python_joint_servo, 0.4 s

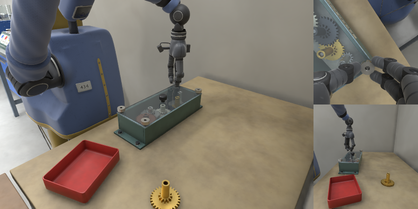R joints 140 3 -100 113 -61 43 67, 481 205 924, 0 0 -100, -77 64 0, 17, tips 0 -20 176, 15 20 178, -15 19 178. Torso joints 354. Base. Camera 1000 -501 1283, -58 65 -48, 74 67 0
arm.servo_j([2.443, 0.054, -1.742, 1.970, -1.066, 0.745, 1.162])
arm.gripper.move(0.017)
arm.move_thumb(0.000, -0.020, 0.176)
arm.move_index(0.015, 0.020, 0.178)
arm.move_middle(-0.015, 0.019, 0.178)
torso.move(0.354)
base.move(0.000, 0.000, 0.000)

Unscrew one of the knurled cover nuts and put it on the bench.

arm.servo_j([2.523, 0.038, -1.824, 1.975, -0.939, 0.780, 0.364])
arm.gripper.move(0.002)
arm.move_thumb(0.000, -0.011, 0.173)
arm.move_index(0.015, 0.011, 0.175)
arm.move_middle(-0.015, 0.013, 0.175)
